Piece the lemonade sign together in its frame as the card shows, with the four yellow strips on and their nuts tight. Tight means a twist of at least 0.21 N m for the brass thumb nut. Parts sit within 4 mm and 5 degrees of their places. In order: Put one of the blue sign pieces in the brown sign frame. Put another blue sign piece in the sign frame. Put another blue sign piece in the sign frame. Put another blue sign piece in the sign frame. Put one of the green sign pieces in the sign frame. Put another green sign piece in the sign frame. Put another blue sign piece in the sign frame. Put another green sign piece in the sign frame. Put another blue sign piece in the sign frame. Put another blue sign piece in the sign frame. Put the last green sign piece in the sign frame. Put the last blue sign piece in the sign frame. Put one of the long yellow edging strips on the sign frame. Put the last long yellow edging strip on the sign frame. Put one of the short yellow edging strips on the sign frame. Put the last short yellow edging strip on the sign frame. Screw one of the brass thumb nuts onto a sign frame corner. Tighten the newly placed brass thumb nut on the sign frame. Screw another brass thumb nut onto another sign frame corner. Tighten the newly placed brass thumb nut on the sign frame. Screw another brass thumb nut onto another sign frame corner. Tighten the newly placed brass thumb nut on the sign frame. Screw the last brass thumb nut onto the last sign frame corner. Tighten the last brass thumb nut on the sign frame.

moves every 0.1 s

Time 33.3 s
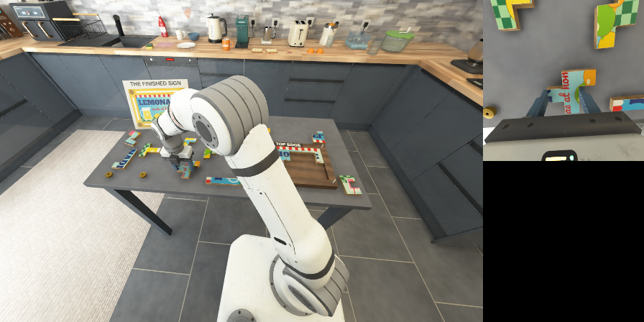C550 R438641358500600500600500493058e497535304 E509550

R511463501
R525466502500505500500
R540476503500510499500
R552487504500515499500
R558496504500519500500
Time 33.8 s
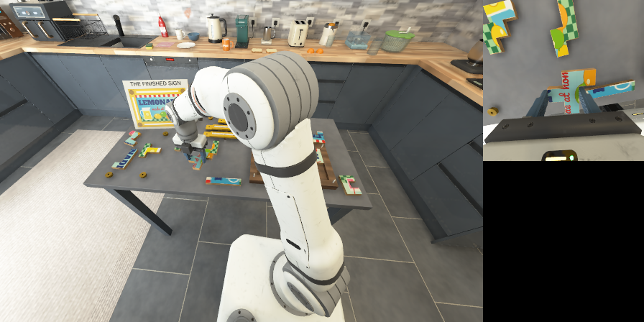C550 R454628359500600500598500480058e510526298 E509550

R561500505500522500500
R562500505500524499500
R562499505500525499500
R561499505500526499500
R561500505500527500500
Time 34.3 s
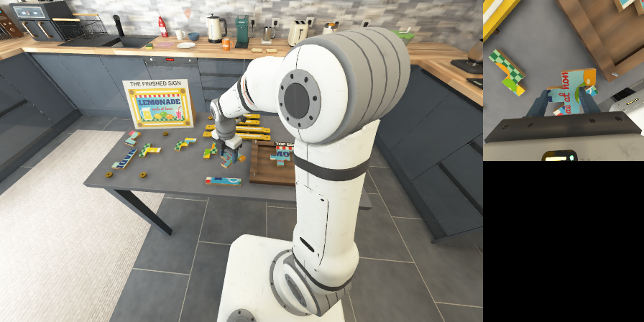C550 R490628363500600500576501435058e525519294 E509550

R561500505500528500500
R561500505500528499500
R561500505500528499500
R561500505500527499500
R562499505500526499500
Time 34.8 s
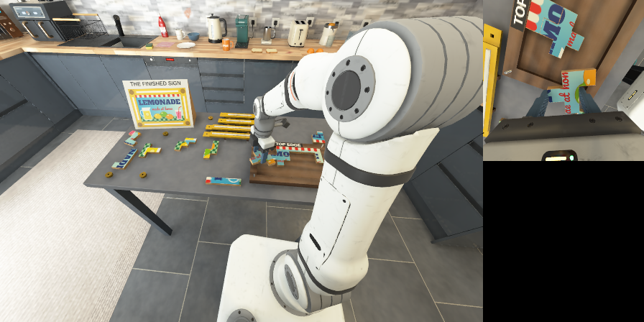C550 R520628365499600500538501408058e537517290 E509550

R561499505500524499500
R561500505500523499500
R560501506500521499500
R557502506500518499500
R545509505500512499500
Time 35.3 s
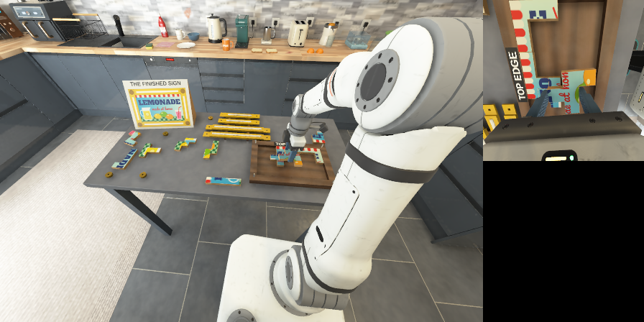C550 R554629368499600500496500400058e546517291 E509550

R532517503500507499500
R517520502
R506516501500501500500
R500509500
hold
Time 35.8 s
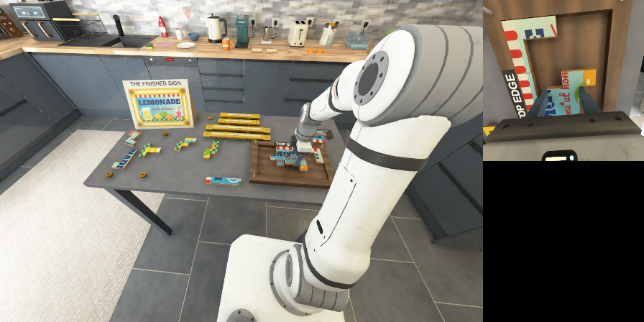C550 R561636369500600500492500400058e550519297 E509550

R500500500
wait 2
R501501500
R501502500
R501503500
R500503499
R500504499
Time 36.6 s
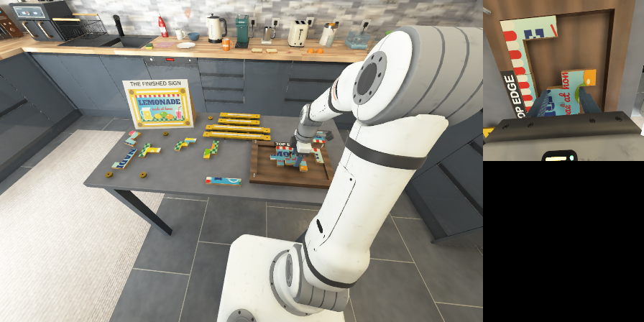C550 R561638369500600500492500400058e550519298 E509550

R500504500
R500504500
R500503500
R499504500
R499505500
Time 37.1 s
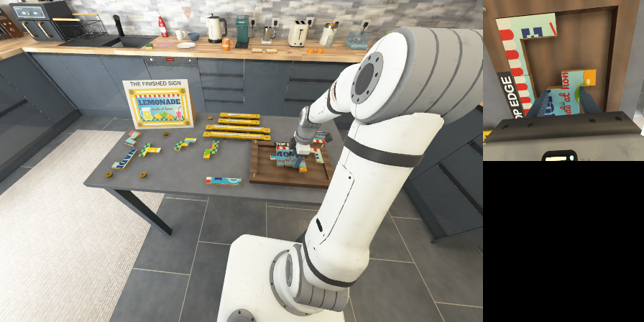C550 R561640369500600500492500400058e550520299 E509550

R499505501
R499504501
R499503500
hold
R500500500
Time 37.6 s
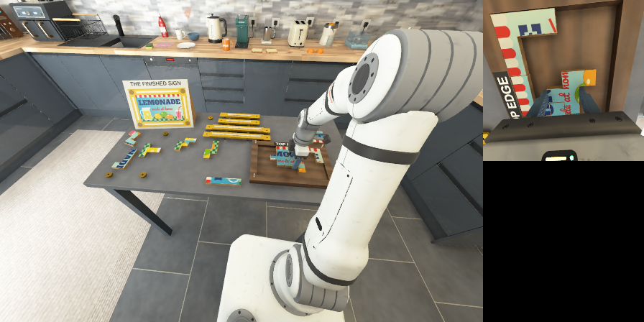C550 R560642369500600500492500400058e550521301 E509550

hold
R500500500500501500514
R500500500500501500510
R500500500500500500500
hold
hold
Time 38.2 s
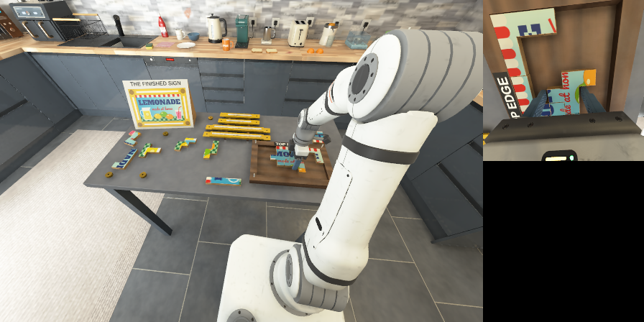C550 R561642369500600500491500400068e550521301 E509550

hold
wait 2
R500493500
R499485500500500500537
R495475501500499500500
R487470503500496500500
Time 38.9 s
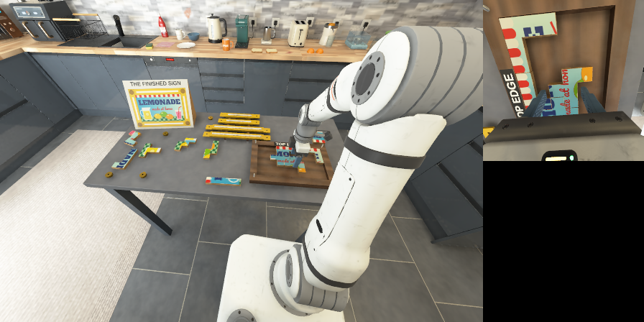C550 R560638369500600500491500400068e549519297 E509550

R473476508500483500500
R459486512500469500500
R450495514500457500500
R447499514500450500500
R449500514500447500500
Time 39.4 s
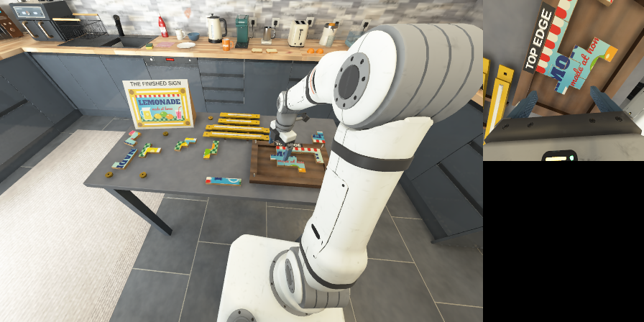C550 R541629374500600500542500409105e542519297 E509550

R451500514499446500500
R454500513499446501500
R455500512500446501500
R456500512500446501500
R455500513500447501500
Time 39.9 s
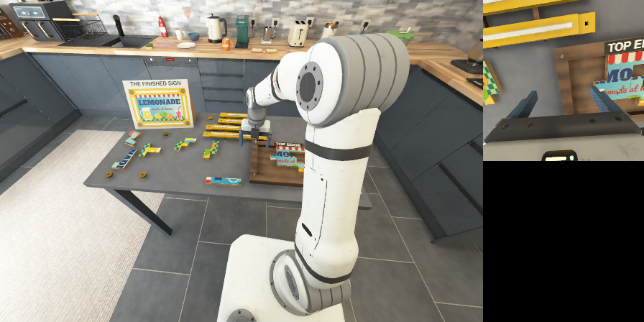C550 R513629382500600500600500497105e533523304 E509550

R455501513500447501500
R454500513500447500500
R452500513500446500500
R450500514500447501500
R448500514500449501500
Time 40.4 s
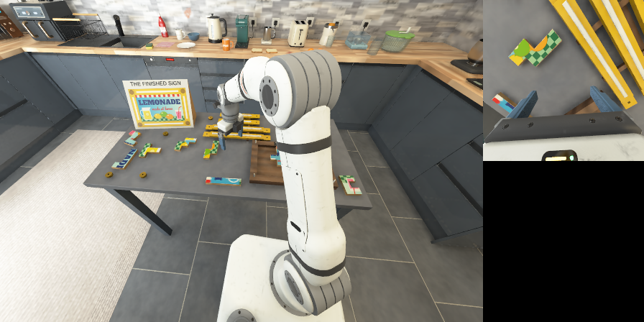C550 R487629389500600500556500583105e521530312 E509550

R448502514500454501500
R457510512500466500500
R470518509500480500500
R484520505501491501500
R494516501
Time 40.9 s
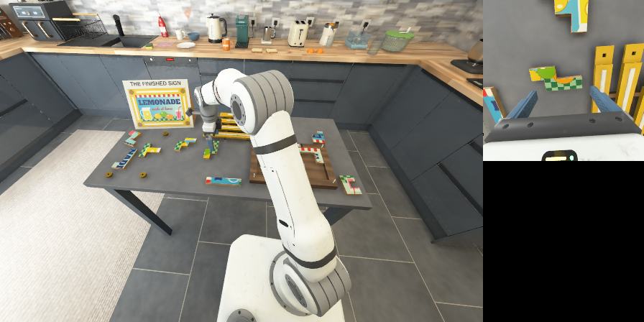C550 R467635394501600500505500600105e510539320 E509550

R499508500
R500503500
hold
hold
hold
hold
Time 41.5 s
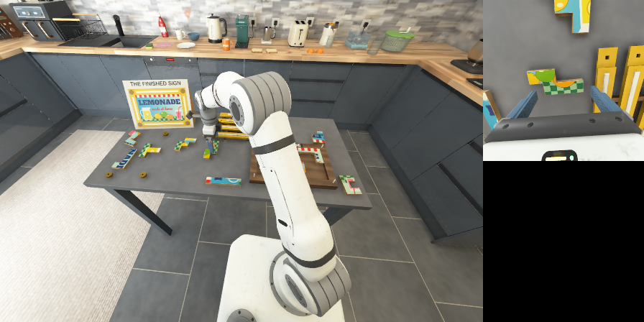C550 R467637394500600500505500600105e509540321 E509550

R500503500
R500507500
R500512500500499500500
R501515500
R501513500
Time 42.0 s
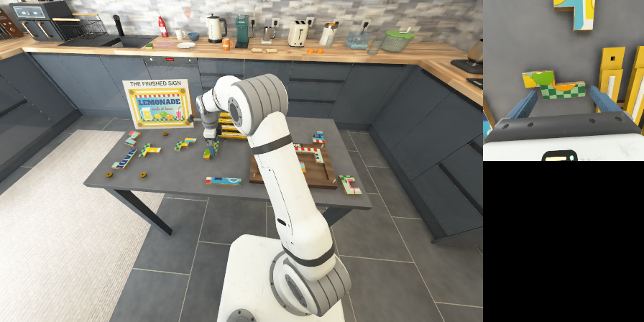C550 R467643394500600500505500600105e509542322 E509550

R500509500
R500505500
hold
hold
R500499499500500500460
R500499499500500500460
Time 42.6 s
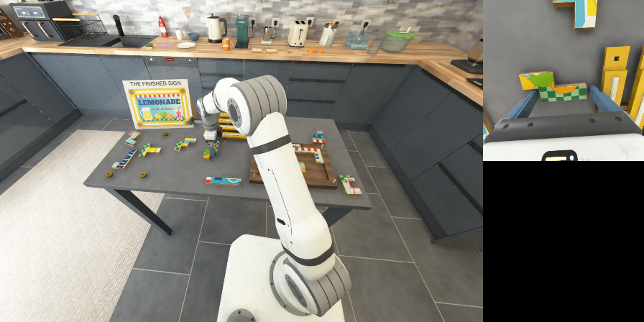C550 R467645394500600500505500600105e508542323 E509550

R500500500500500500460
hold
R500500500500500500460
R500499500500500500490
R500499500500500500490
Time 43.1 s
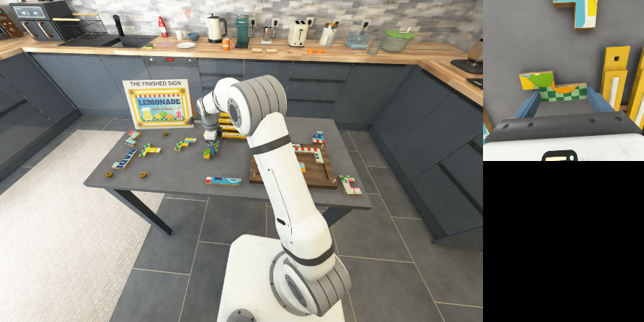C550 R467645394500600500505500600088e508542323 E509550

R500500500500500500490
hold
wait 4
R500493500
R500484499
R504472498
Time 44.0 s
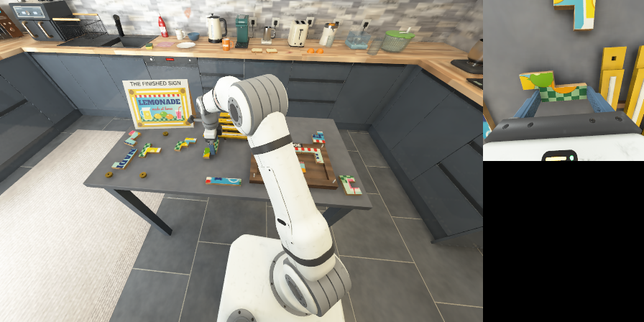C550 R467642394500600500505500600088e509541322 E509550

R510464495500501500500
R523467490500506500500
R535476484499511500500
R546487479499517500500
R552495476500522500500
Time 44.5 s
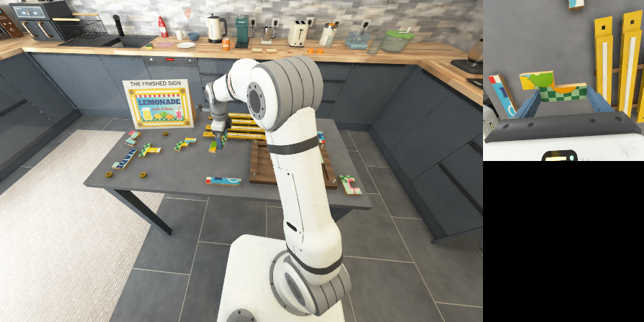C550 R481628388499600500520500598088e519530312 E509550

R555499474500526499500
R555499474499528499500
R555500474499530500500
R556500475500531500500
R556499475500532499500
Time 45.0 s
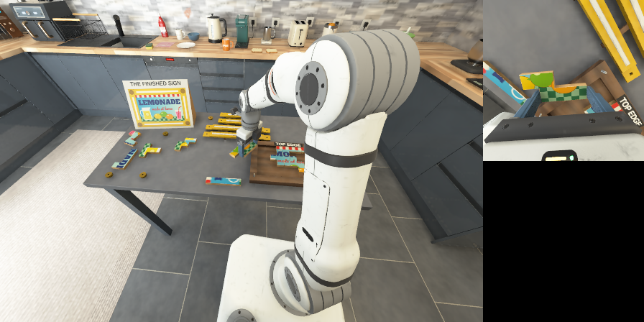C550 R511628374499600501567500574088e533520298 E509550

R555499475499532499500
R555500475499531499500
R555500474500530499500
R555499475500529499500
R555499475500527500500
